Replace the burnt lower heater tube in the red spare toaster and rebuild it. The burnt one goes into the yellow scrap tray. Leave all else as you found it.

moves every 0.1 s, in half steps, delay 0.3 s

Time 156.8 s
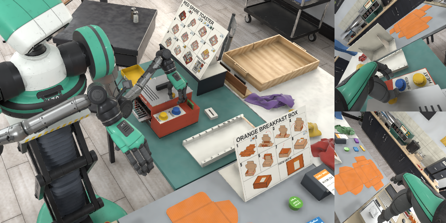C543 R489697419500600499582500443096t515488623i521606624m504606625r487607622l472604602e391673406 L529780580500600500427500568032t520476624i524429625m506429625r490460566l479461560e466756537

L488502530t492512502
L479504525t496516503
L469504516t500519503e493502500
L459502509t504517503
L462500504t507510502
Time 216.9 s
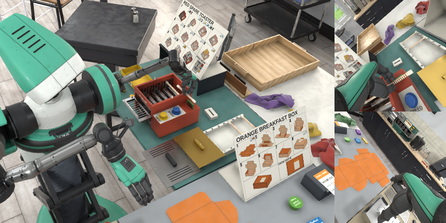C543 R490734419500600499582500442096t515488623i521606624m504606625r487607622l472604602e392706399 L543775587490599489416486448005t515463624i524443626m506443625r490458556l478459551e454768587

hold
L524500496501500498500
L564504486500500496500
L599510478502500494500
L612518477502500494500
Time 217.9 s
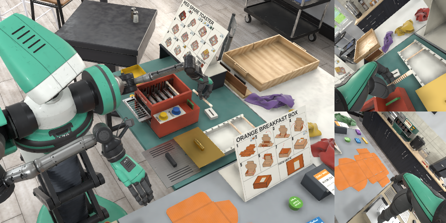C543 R490734419500600499582500442096t515488623i521606624m504606625r487607622l472604602e392706399 L565779582494599490415490448005t515463624i524443626m506443625r490458556l478459551e470765586

L599556478501500491500
L599556478501500491500
L598558477
L595556478500500493500
L592554478501500491500
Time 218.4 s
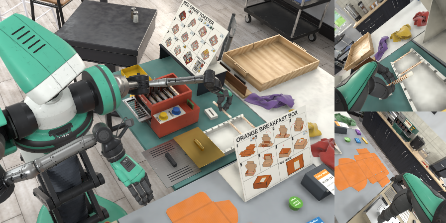C543 R490734419500600499582500442096t515488623i521606624m504606625r487607622l472604602e392706399 L590792576499600490415494448005t514464624i524444625m506443625r490457556l478459551e487762581

L575542484
L547526490502498494500
L522518495
L508518498t502490497i498505498
L503516499
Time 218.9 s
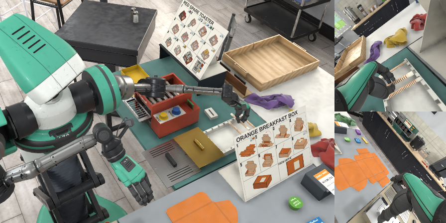C543 R490734419500600499582500442096t515488623i521606624m504606625r487607622l472604602e392706399 L613806571504600491415498448005t514464624i524444625m506443625r490457556l478459551e505756570

hold
hold
hold
hold
hold
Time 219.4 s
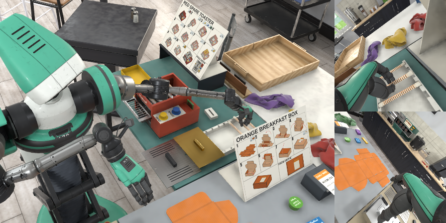C543 R490734419500600499582500442096t515488623i521606624m504606625r487607622l472604602e392706399 L616810570505599491415500447005t514464624i523444625m506443625r490457556l478459551e507756567

L501512498507490507500
L504520498513482513500
L506520499512484510500e529482469
L502518501
L498514503
L495508504
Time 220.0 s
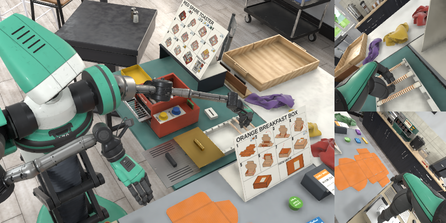C543 R490734419500600499582500442096t515488623i521606624m504606625r487607622l472604602e392706399 L616813570501600497419499441005t514464624i523444625m506443625r490457556l478459551e510755564

L497506501505500503500
L499508497512500508500
L503508495513500509500
L502506497512500508500
L501504498
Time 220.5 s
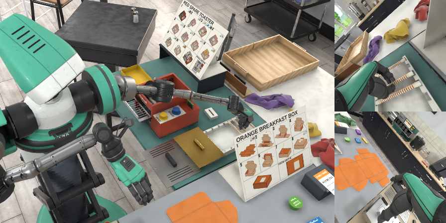C543 R490734419500600499582500442096t515488623i521606624m504606625r487607622l472604602e392706399 L616816571498600500420499439005t514464624i523444625m506443625r490457556l478459551e512754562

hold
hold
hold
hold
Lt501495499i500503499m500502499
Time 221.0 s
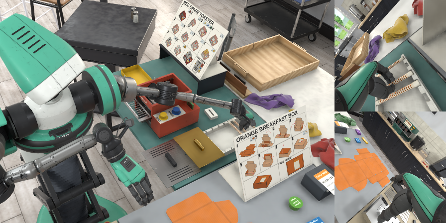C543 R490734419500600499582500442096t515488623i521606624m504606625r487607622l472604602e392706399 L616817571494600507420500439005t514464624i523444625m506443625r490457556l478459551e515753556

Lt501500500i500501500m500501500
Lt500501500i500499500m500499500
Lt500502500i500498500m500498500
Lt500502500i500498500m500498500
Lt500502500i500498500m500498500
Lm500498500
Li500497500m500498500r500501502l500501501
Lt501501500r500502506l500502505
Lr500501504l500501504
Lr500501507l500500504
Ll501501504
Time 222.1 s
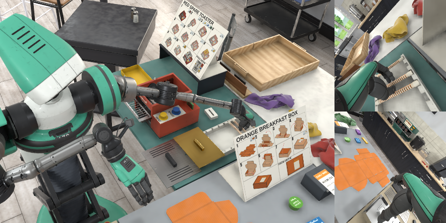C543 R490734419500600499582500442096t515488623i521606624m504606625r487607622l472604602e392706399 L616817571494600507420500439013t514467624i523440625m506439625r490458556l478459551e515753556

Li501499500r500501505l501501504
Lt500501501r500500502
hold
L500498500l500500501
L500488500
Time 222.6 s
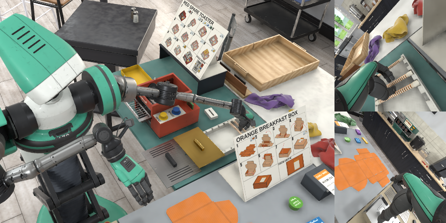C543 R490734419500600499582500442096t515488623i521606624m504606625r487607622l472604602e392706399 L616817571494600507420500439015t515468624i523438625m507438626r490460565l479461558e515753556

L499476502
L499466502
L499468502
L500478500
hold
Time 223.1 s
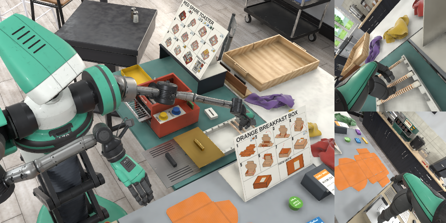C543 R490734419500600499582500442096t515488623i521606624m504606625r487607622l472604602e392706399 L616815571494600507421500439016t515469625i524438625m507438626r490460566l478461560e515753557

hold
hold
Lt500501500i499498501m500500499
Lt500510502i499487503m499507494
Lt500525502i496472502m499518476
Lt500536499i493464498m499519459
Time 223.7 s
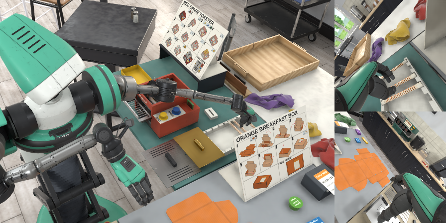C543 R490734419500600499582500442096t515488623i521606624m504606625r487607622l472604602e392706399 L616811571494600507420500439016t515469625i524438625m507438625r490460566l478461560e514751559

Lt500533496i493471495m501509464
Li495484496m501500476
Lm501499489
Lt501503499m500500495
Lm500500498
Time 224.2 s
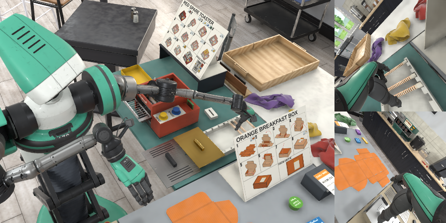C543 R490734419500600499582500442096t515488623i521606624m504606625r487607622l472604602e392706399 L616811571494600507420500439064t515507624i517398625m506457582r490460566l478461560e514751559

L489494502t500491502i499505502
L471482508i500505502
L449470513499502502500
L433462516496502502500t500497500i500506501
L419456522496502502500i500504500
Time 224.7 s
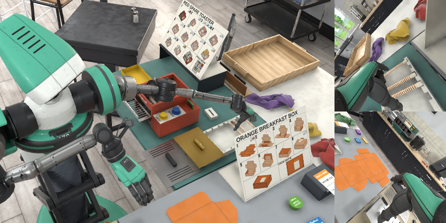C543 R490734419500600499582500442096t515488623i521606624m504606625r487607622l472604602e392706399 L615810571494600507420500439066t515508624i515397624m506457575r490460566l478461560e514751560

L407452526496502502500
L402450527495502504500
L399448528495502504500i500496498
L399448528495502504500i500494498
L397448527495502504500t500496501i500495499m500500499l500500499e417516533
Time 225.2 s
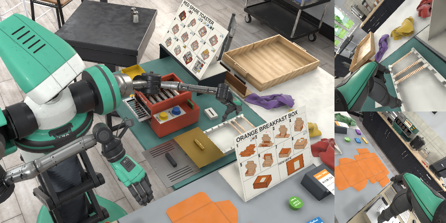C543 R490734419500600499582500442096t515488623i521606624m504606625r487607622l472604602e392706399 L597800575494600505419498441056t515503624i515407627m506457575r490460566l478461560e498756577

L398450525495502504500t500501500i500492498l501500500
L398452525495502504500t500501500i500497499
L415462522497502505500
L450478511i500500499m500500501
hold
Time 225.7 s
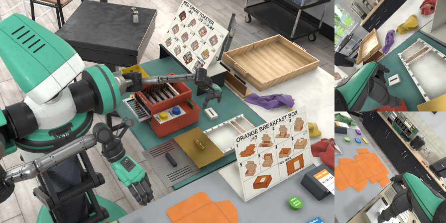C543 R490734419500600499582500442096t515488623i521606624m504606625r487607622l472604602e392706399 L571787582493600501418495442057t515502625i515402626m506457574r490460566l479461559e477762586

Li500496498
Lt500499500i500493498
Lt500495501i500497500m500500499r500500499l500500499
L494498501t500490501i500502500m500500497r500500497l500500498
L463484510497500501500t500489501i500506501l500500497
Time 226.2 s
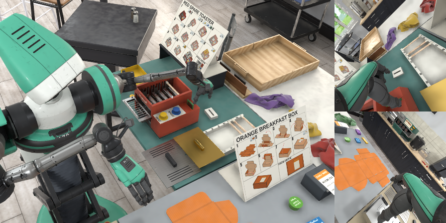C543 R490734419500600499582500442096t515488623i521606624m504606625r487607622l472604602e392706399 L563783584491600500418493443056t515503625i515407627m506457575r490460566l479461560e468763588

L426468519496502502500t500491500i500507501m500500497r500500497
L400460526494502501500t500508499i500495499m500500502r500500503l500500502
L393460526494502501500t500511499i500494498r500500502l500500502e419506500
L390472527495502504500r500500502
L390486527495502504500r500500501l500500501
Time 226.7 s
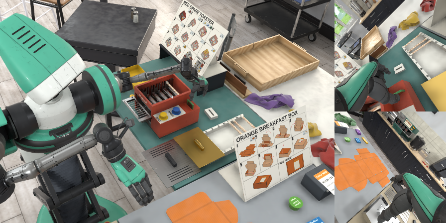C543 R490734419500600499582500442096t515488623i521606624m504606625r487607622l472604602e392706399 L553779587490600499418491444042t515491626i515411628m506456571r490460563l479461557e463764588

L389496529495502504500
L387498528495504504500
L390500527495504504500
L399504524493502503500e426518453
L423512520e456530450
